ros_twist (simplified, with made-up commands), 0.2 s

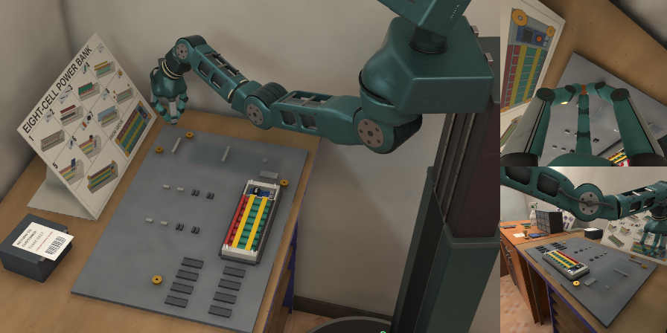R 548 -434 77, 0 0 -100, -96 29 0, 8, tips 0 -12 152, 11 7 153, -10 6 153. Base. Camera 376 1035 1267, -2 -73 -68, -100 3 0

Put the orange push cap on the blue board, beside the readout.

twist: {linear: {x: -0.004, y: -0.001, z: 0.008}, angular: {x: 0.00, y: 0.00, z: 0.00}}
gripper: {position: 0.000}
thumb: {thumb_x: 0.000, thumb_y: 0.000, thumb_z: 0.000}
index: {index_x: 0.000, index_y: 0.000, index_z: 0.000}
middle: {middle_x: 0.000, middle_y: 0.000, middle_z: 0.000}
cmd_vel: {linear: {x: 0.000, y: 0.000}, angular: {z: 0.00}}
